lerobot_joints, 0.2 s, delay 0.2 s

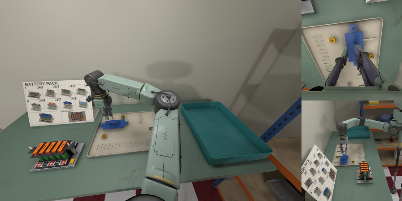R joints 24 101 -83 89 -80 97 -16, 738 199 111, 0 0 -100, 99 -13 0, 21. Torso joints 615. Base. Camera 243 -11 561, 81 -10 -58, -12 -99 0
{"j1.pos": 24.3, "j2.pos": 100.5, "j3.pos": -82.6, "j4.pos": 89.2, "j5.pos": -79.6, "j6.pos": 97.3, "j7.pos": -16.2, "grip.pos": 18, "t1.pos": 615.4, "forward.pos": 0.0, "left.pos": 0.0, "turn_left.pos": 0.0}

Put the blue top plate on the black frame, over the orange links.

{"j1.pos": 26.3, "j2.pos": 98.4, "j3.pos": -84.0, "j4.pos": 88.9, "j5.pos": -81.8, "j6.pos": 95.9, "j7.pos": -26.0, "grip.pos": 18, "t1.pos": 615.4, "forward.pos": 0.0, "left.pos": 0.0, "turn_left.pos": 0.0}
